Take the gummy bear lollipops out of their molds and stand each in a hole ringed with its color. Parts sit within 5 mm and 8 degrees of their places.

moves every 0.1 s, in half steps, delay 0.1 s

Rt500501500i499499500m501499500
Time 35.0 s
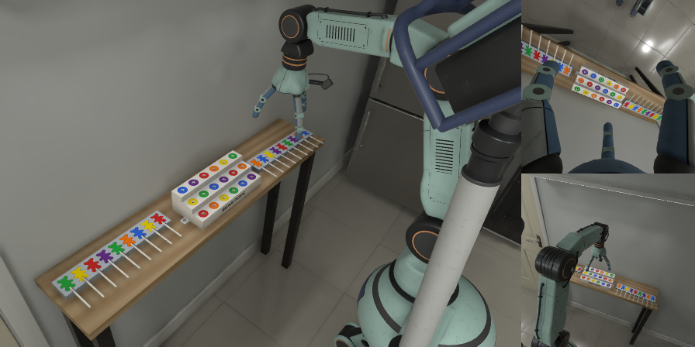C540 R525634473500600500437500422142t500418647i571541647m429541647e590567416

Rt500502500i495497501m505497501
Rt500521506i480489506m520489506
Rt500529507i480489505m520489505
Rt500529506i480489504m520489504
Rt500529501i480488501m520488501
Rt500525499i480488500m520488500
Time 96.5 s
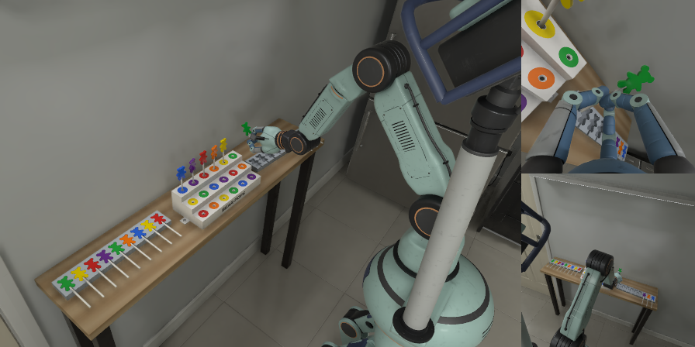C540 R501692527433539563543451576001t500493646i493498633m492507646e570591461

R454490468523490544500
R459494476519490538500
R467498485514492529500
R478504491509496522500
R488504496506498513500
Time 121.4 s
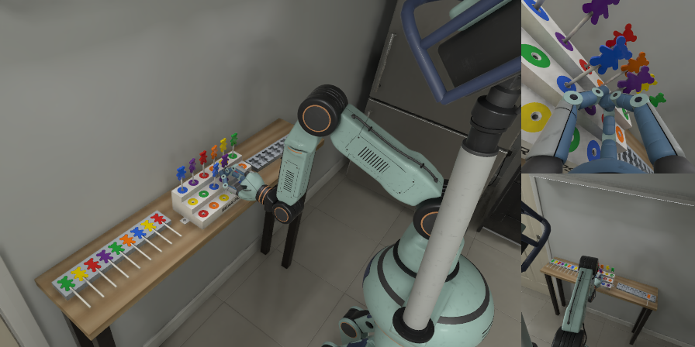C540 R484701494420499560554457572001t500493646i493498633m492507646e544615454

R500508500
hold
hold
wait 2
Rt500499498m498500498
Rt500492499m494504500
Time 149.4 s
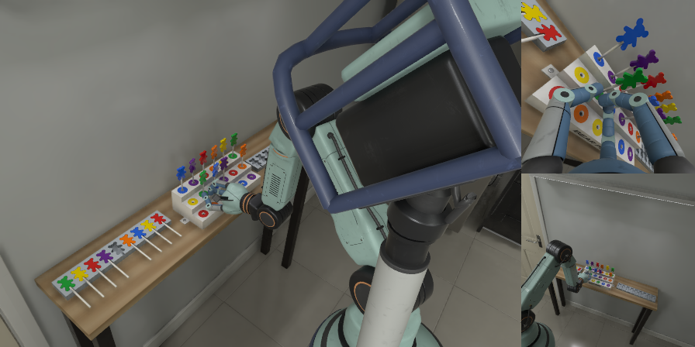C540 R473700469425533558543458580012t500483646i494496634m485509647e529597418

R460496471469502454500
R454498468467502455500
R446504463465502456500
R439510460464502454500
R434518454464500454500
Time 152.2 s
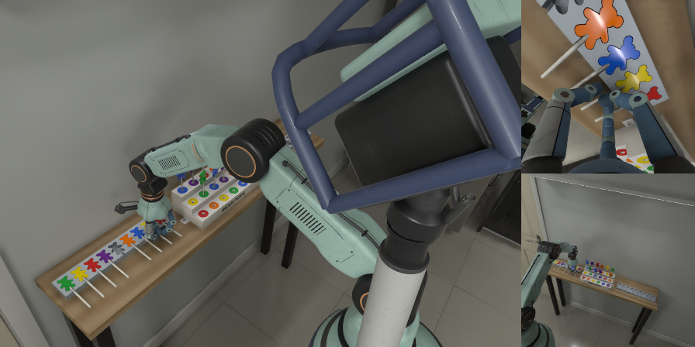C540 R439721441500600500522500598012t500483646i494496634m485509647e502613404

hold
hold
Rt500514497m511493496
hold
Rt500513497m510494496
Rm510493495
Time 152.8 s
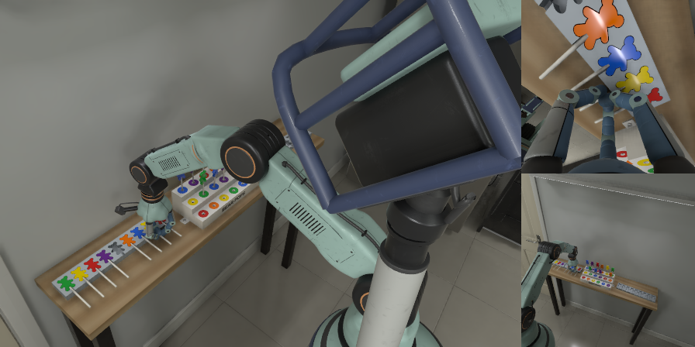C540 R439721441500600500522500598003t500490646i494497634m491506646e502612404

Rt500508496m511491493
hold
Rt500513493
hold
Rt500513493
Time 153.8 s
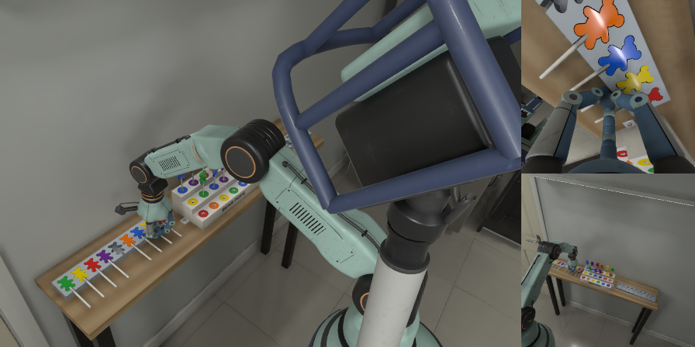C540 R439719441500600500522500598001t500492646i493498633m492507646e503611404

R501458502501500502500
R510454508511500514500
R523454514521498529500
R535458518528498537500
R540468522530498540500
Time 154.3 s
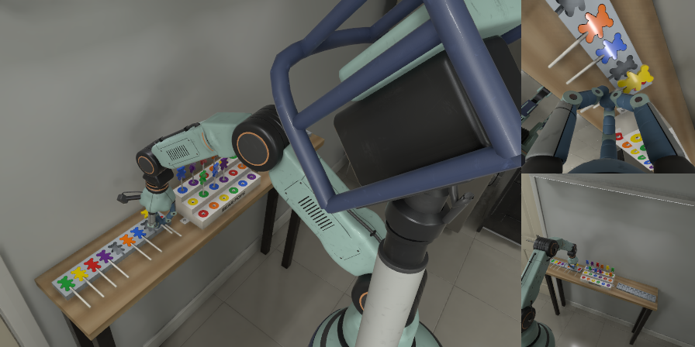C540 R442708444485598511522493597001t500493646i493499633m492507646e513595399

R539474525531498542500
R538476523533498541500
R534478521534496543500
R531480519531496542500
R530480521531498542500
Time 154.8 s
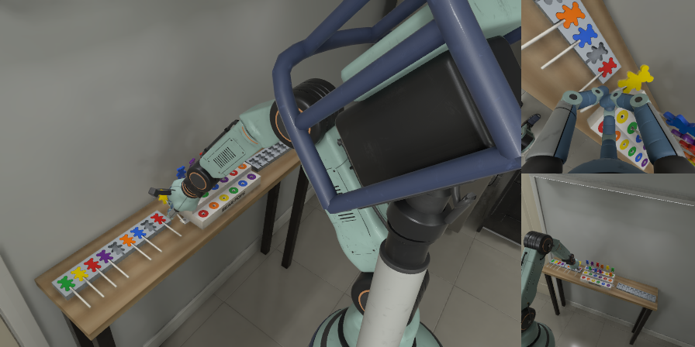C540 R451701451449578536526474593001t500493646i493499633m492507646e526583396

R528480522534500543500
R527482523534500543500
R525486525534500543500
R524490527532500544500
R524492530532502544500
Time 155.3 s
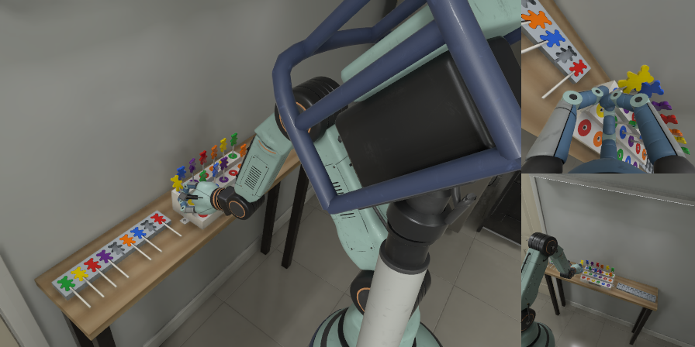C540 R457695457427544552537461584001t500493646i493498633m492507646e526587403

R522496531529502539500
R518502529526502533500
R510506524520502525500
R504510518514502519500
R500508512
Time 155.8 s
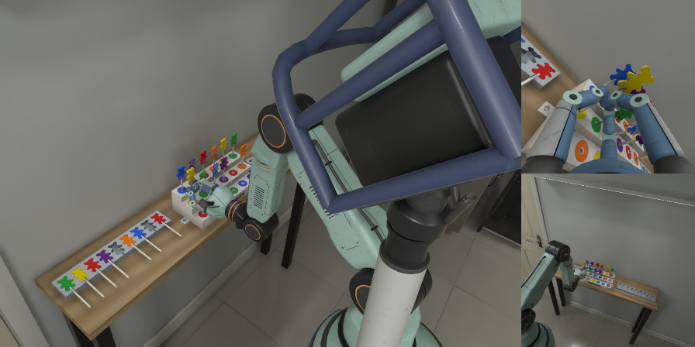C540 R462694464420506559551456574001t500493646i493498633m492507646e520604417

hold
hold
hold
R499502498501500502500
R497506499
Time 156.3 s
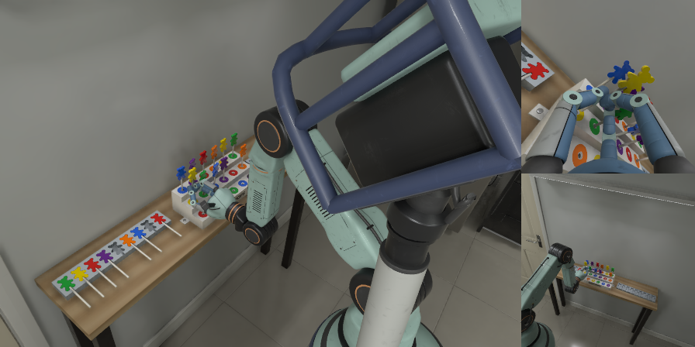C540 R462694466420500560554457572001t500493646i493498633m492507646e518608419

R497510499501500502500
R500512500
R500512500
R500510500
R500510500
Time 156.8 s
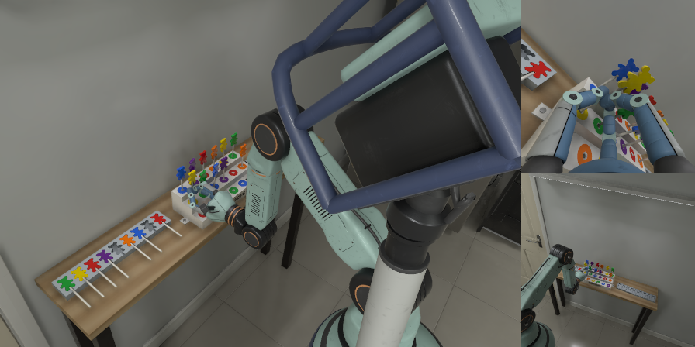C540 R462697465420499560554457572001t500493646i493498633m492507646e517611421

R500512500
R500512500
R500512500
R500512500
R500512500
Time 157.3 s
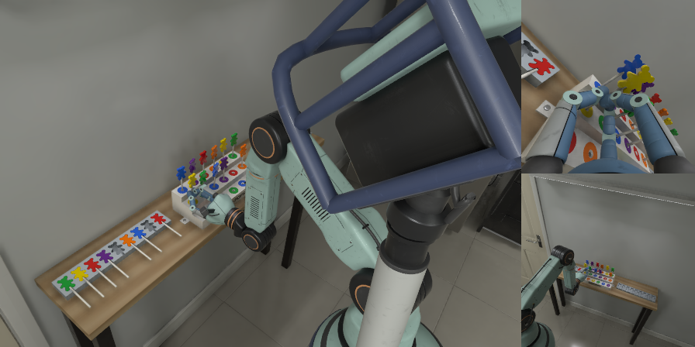C540 R462700465420499560554457572001t500493646i493498633m492507646e516615422

R500512500
R500510500
hold
hold
Rt500502498m501498498
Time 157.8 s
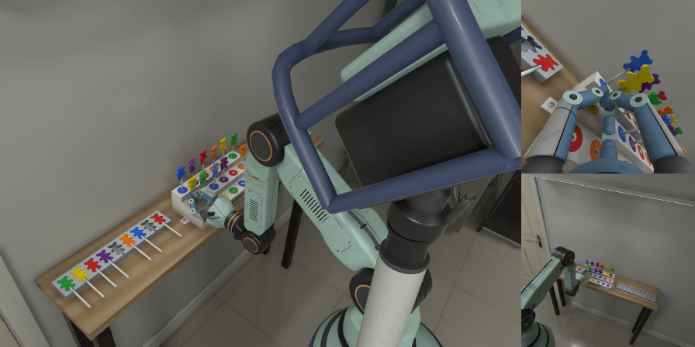C540 R462702465420499560554457572001t500493646i493498633m492507646e515617423

Rt500492498m494504499
Rt500492498m494504499
Rt500490499m493504499
Rt500496501m495501501
Rt500499502m498499501
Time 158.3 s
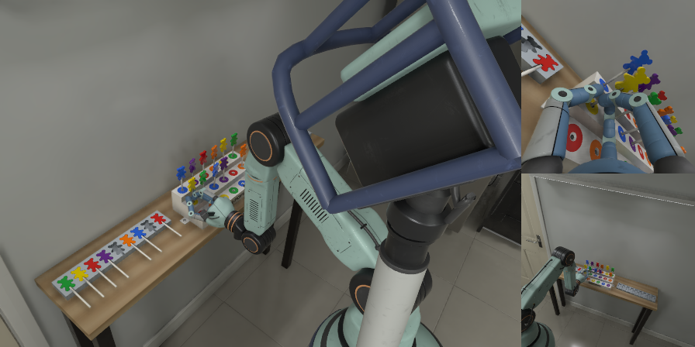C540 R462702465420499560554457572013t500483644i494496634m486511644e515617423

Rt500501502m500498502
hold
hold
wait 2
R507498496496500498500
R512494490493500493500
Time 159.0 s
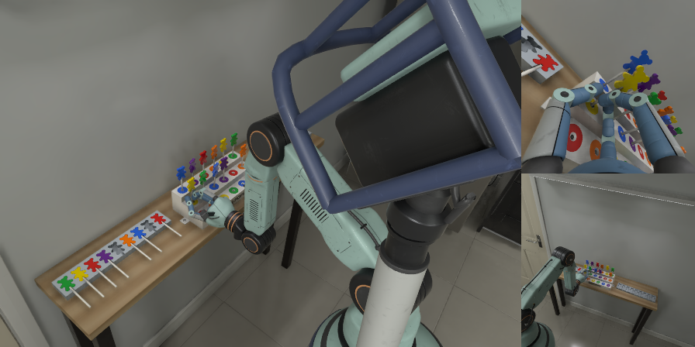C540 R462702465420499560554457572012t500483646i494496634m485509647e515617423

R523490483488500484500
R527488476482500476500
R516486476478500469500
R496490479475500464500
R479494478472500459500
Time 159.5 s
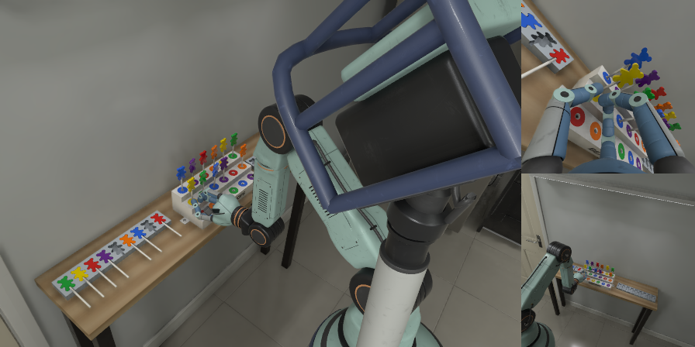C540 R467700460422524558545458578012t500483646i494496634m485509647e523597413

R469500477470498455500
R459504476469496454500
R455512477467498455500
R452518480466500453500
R454524484466500453500
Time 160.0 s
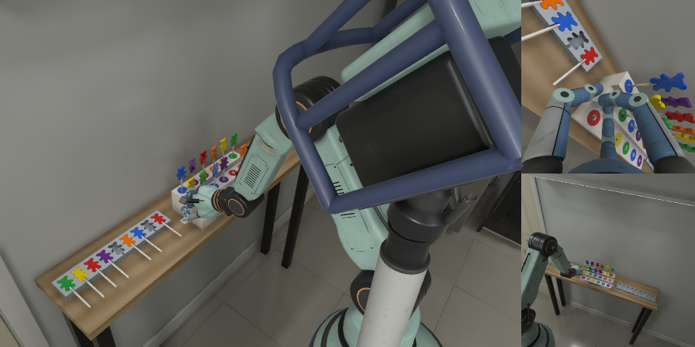C540 R457703453440567544529466590012t500483646i494496634m485509647e526585399

R459526488464502454500
R465524494465504456500
R470522493468506456500
R472522494466506457500
R476522496468504461500
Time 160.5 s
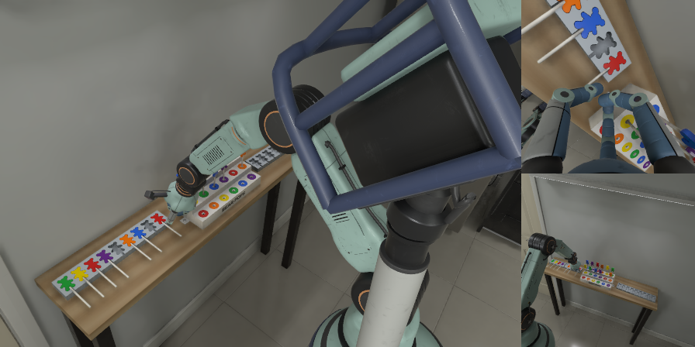C540 R448710450476595520521485597012t500483646i494496634m485509647e515595401

R480522498472504466500
R486522497480504475500
R492520498486502485500
R496512498492502491500
hold
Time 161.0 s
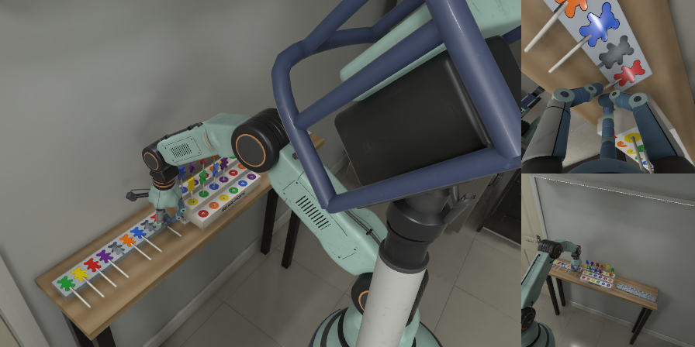C540 R444715449499600501522499598012t500483646i494496634m485509647e507608406

R500500500
hold
R501504502
R501514502
R503526501500498500500
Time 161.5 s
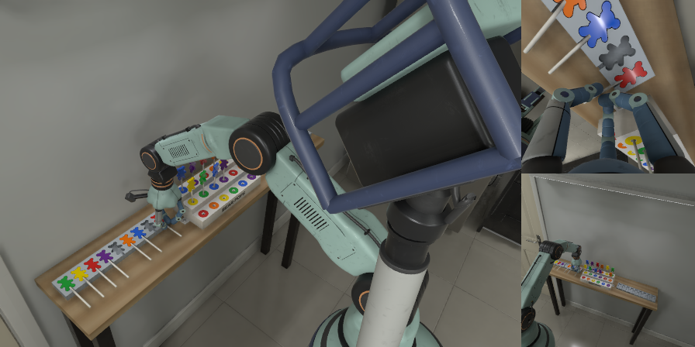C540 R444716449500600500523500597012t500483646i494496634m485509647e506609407

R502526499
R500518500
hold
hold
R500500500
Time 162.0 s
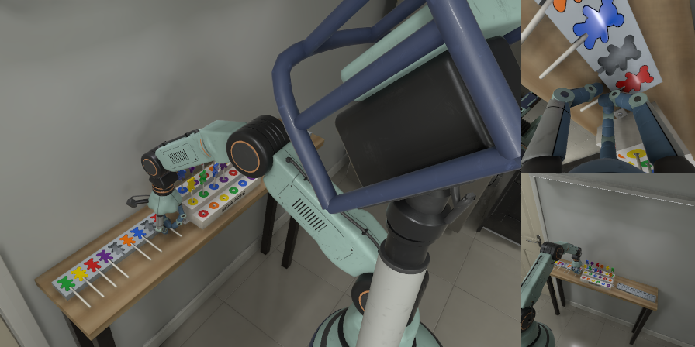C540 R445721449500600500522500598012t500483646i494496634m485509647e505612408

hold
Rt500510499m506496500
Rt500514497m510494496
Rt500514496m511493495
Rm512493494
Rm512492493
Rt500512494
Rt500513493m510492493
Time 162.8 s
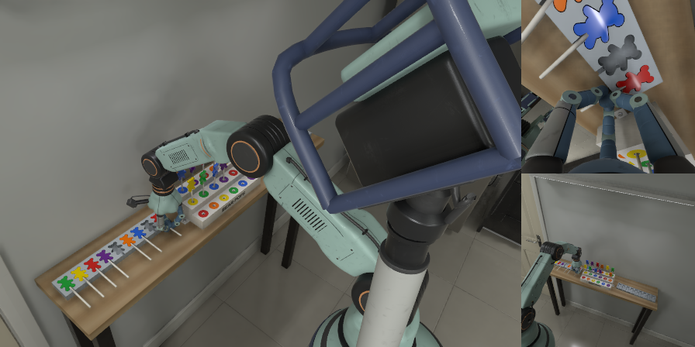C540 R445721449500600500522500598001t500492646i493498633m492506646e505612408

hold
Rt500512494
hold
hold
R500492500
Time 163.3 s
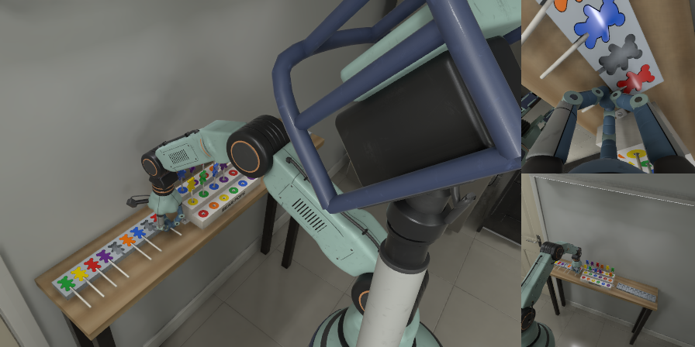C540 R445721449500600500522500598001t500493646i493498633m492507646e505612408

R500482500501500502500
R500468500
R502452499501500502500
R512428497512496511500
R526408496527492523500
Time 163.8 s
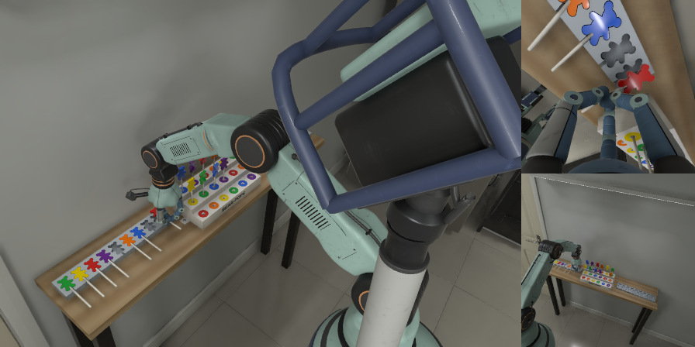C540 R445712449498600502522498598001t500493646i493498633m492507646e507608406

R544400498535492533500
R558404506537492536500
R573418518538494538500
R579440528536496539500
R584460539534498540500
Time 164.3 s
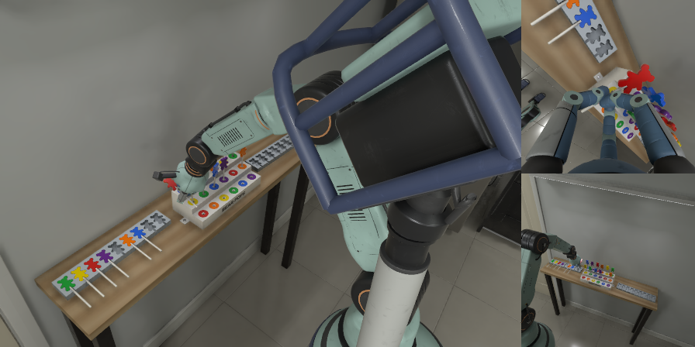C540 R461686453462586535521471593001t500493646i493499633m492507646e535576390

R589476555535500541500
R591494570534502543500
R588508584529504543500
R583520594528506544500
R572526599527504547500
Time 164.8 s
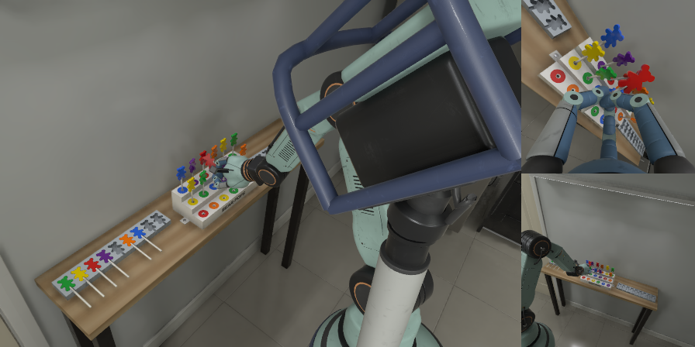C540 R484684474436551557538457582001t500493646i493498633m492507646e544577401

R558530603528502548500
R542532604530500547500
R524532594528496541500
R507530578527494535500
R495528555519494523500
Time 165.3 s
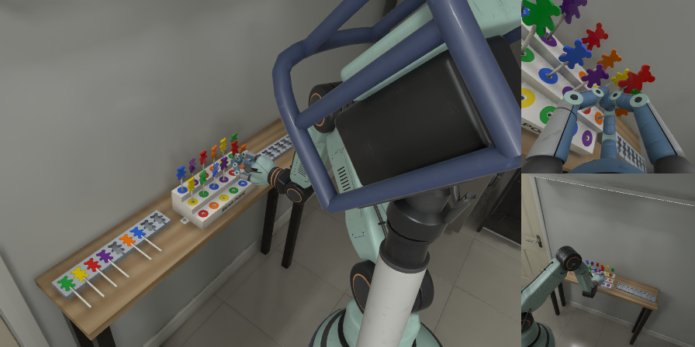C540 R493690497422512562552457574001t500493646i493498633m492507646e545598428

R487528536511496514500
R489516516507498507500
hold
R498500501
hold
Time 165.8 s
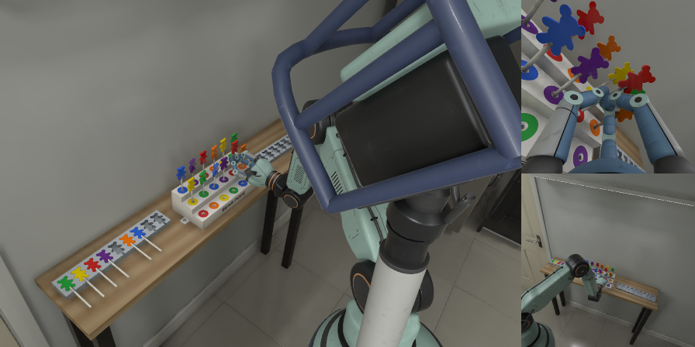C540 R491694503420499560554456572001t500493646i492498633m492507646e545612438

hold
R500506500498500501500
R499510503497500502500
R500510504497500502500
R501510502
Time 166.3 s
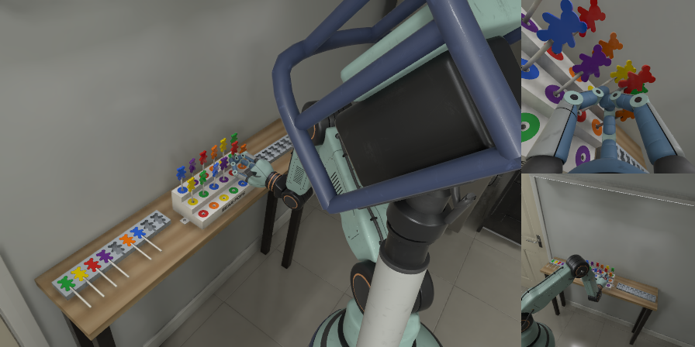C540 R491696504420500560555458572001t500493646i492498633m492507646e544614439

R500512500
R500512500
R500512500
R500512500
R500510500
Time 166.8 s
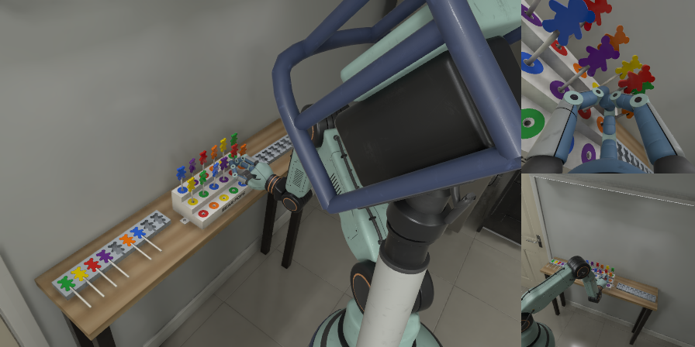C540 R491699504420499560555458572001t500493646i492498633m492507646e544616440

R500510500
R500510500
R500512500
R500512500
R500508500
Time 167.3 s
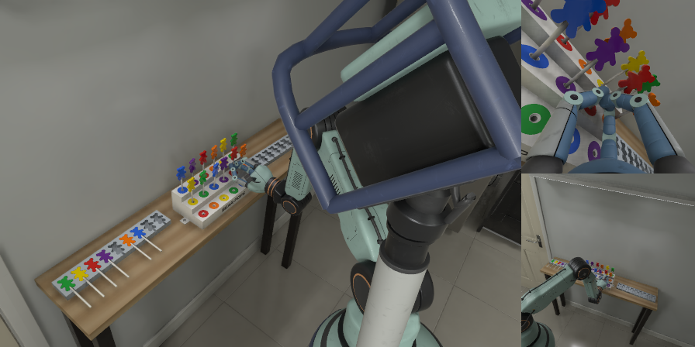C540 R491702504420500560555458572001t500493646i492498633m492507646e544619441

hold
hold
Rt500493500m494504500
Rt500492499
Rt500492499m494504500
Rt500491500m494503500
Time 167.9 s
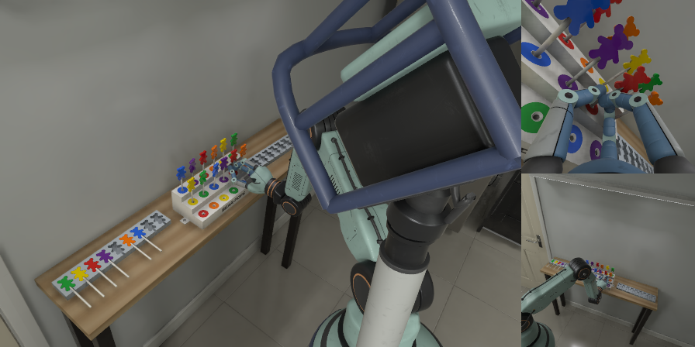C540 R491702504420500560555458572009t500486645i493496633m487510645e544620441

Rt500495501m497500500
Rt500498502m499499501
Rt500501501m501498501
hold
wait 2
R506498494495500496500
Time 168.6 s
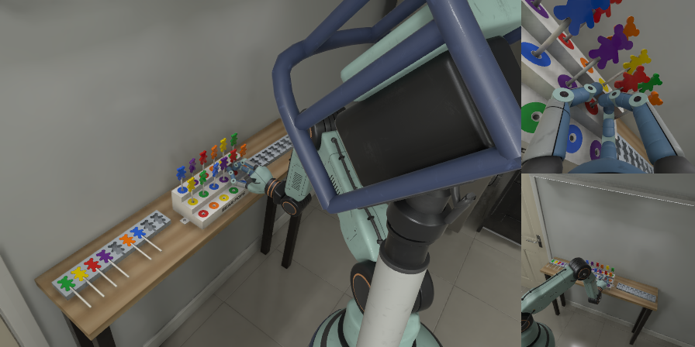C540 R491702504420500560555458572013t500482647i494496633m486510646e544620441

R512496490492500491500
R523490483488500484500
R525486472482500478500
R501486450479498473500t500501500
R469488428477498474500m499499500
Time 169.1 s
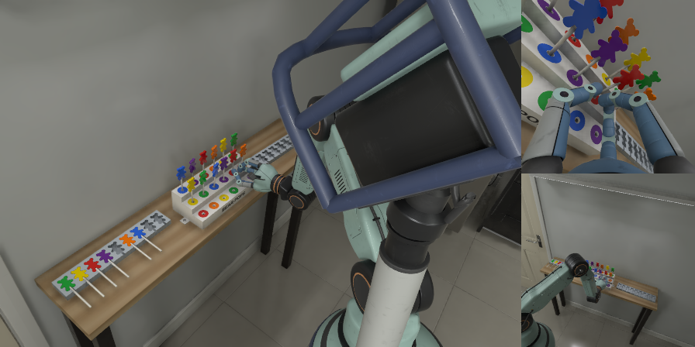C540 R495700497422520559548460578012t500482647i494496634m486510646e546605434

R444492410477496474500
R431498402479490473500
R425502399480488472500
R421504401479490471500
R417506401479492466500
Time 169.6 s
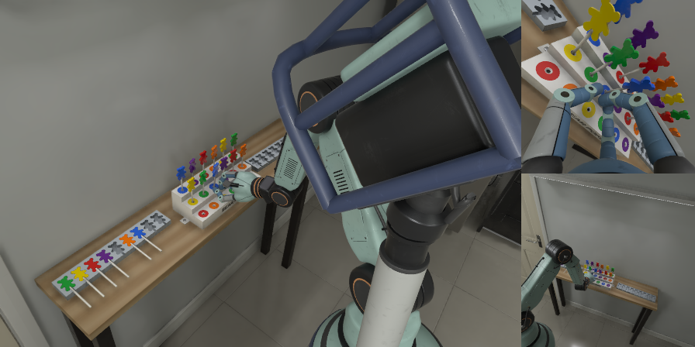C540 R477701470427550547533466588012t500483647i494496634m485509646e536588414

R417510406478492462500
R416514408476494458500
R412514409476498454500
R410516413476504454500
R406518415473508453500
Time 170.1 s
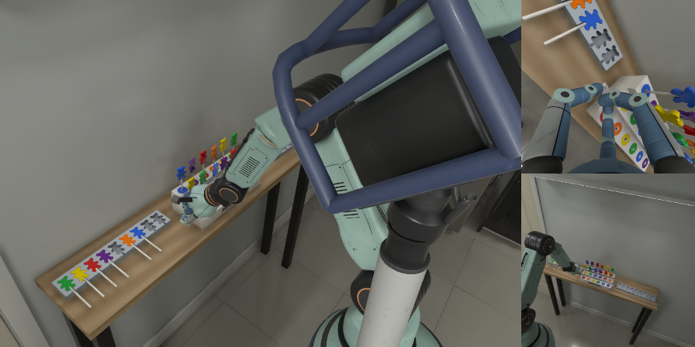C540 R456705447449579533519474595012t500483647i494496634m485509646e528583398

R406522418471508454500
R405522416471510457500
R402520415470510460500
R403520421473508465500
R411520430477506474500
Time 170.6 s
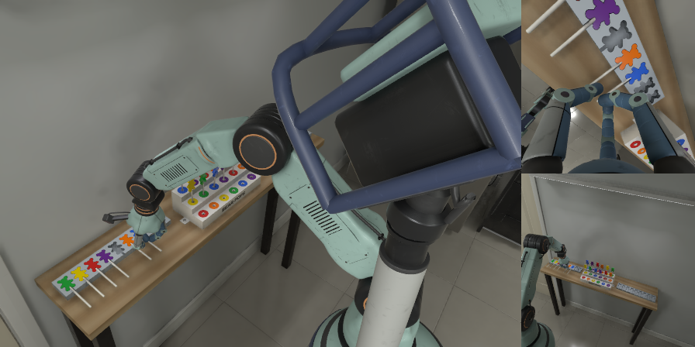C540 R431710424487598512521491597012t500483647i494496634m485509646e508596391

R427518444482504483500
R448518459489502490500
R464520473494500494500
R483512487
hold
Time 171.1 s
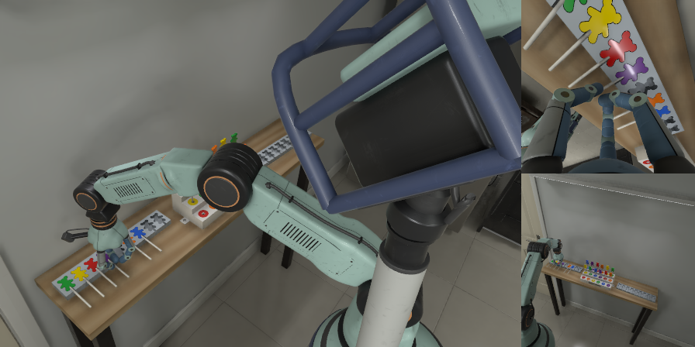C540 R416716411501600500522500597012t500483647i494496634m485509646e492618388

R498498501498500501500
hold
R501500502
hold
hold
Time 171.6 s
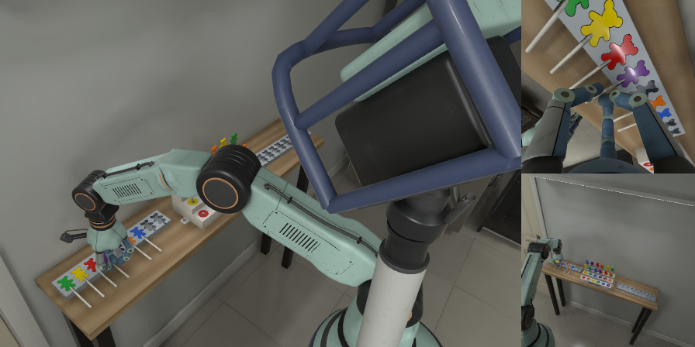C540 R416716411500600500523500597012t500483647i494496634m485509646e492618388

R498512504
R496524505500498500500
R497526502
R500518500
R500508500
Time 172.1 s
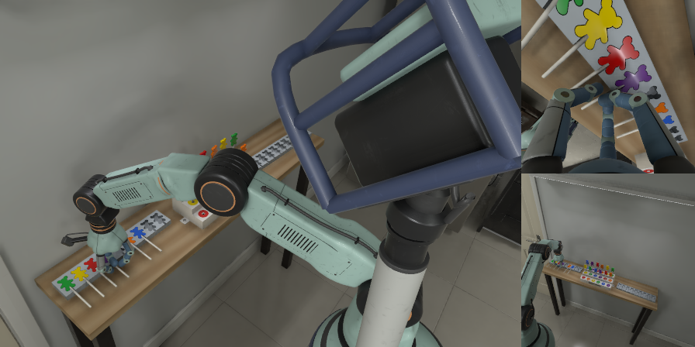C540 R416720411500600499522500598012t500483647i494496634m485509646e491621389

hold
R500500500
hold
Rt500510499m507496500
Rt500514497m510495497
Rt500514496m511494496
Rm512493494
